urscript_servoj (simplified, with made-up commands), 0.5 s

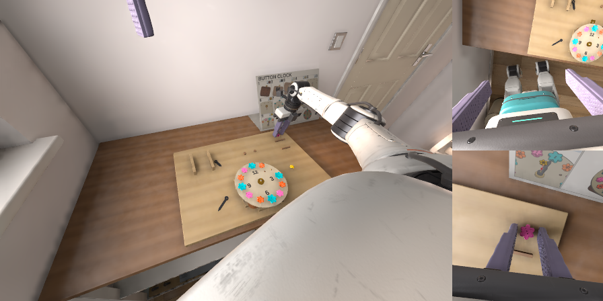R joints 58 62 -49 39 -106 77 -15, 488 -670 36, 15 -3 -99, -21 -98 0, 35. L joints 150 -3 -103 55 -31 112 -117, 340 -30 531, 0 0 -100, 0 -100 0, 128. Torso joints 330. Base. Camera 136 -49 542, 57 -43 -70, -60 -80 0
right: servoj([1.0044, 1.0762, -0.8499, 0.6835, -1.8551, 1.3509, -0.2676])
right: rq_move(186)
left: servoj([2.6234, -0.0472, -1.7949, 0.9566, -0.5371, 1.9573, -2.0459])
left: rq_move(0)
set_torso([0.330])
set_base([0.000, 0.000, 0.0000])

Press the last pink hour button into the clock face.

right: servoj([1.0014, 1.0742, -0.8503, 0.6808, -1.8541, 1.3464, -0.2686])
right: rq_move(226)
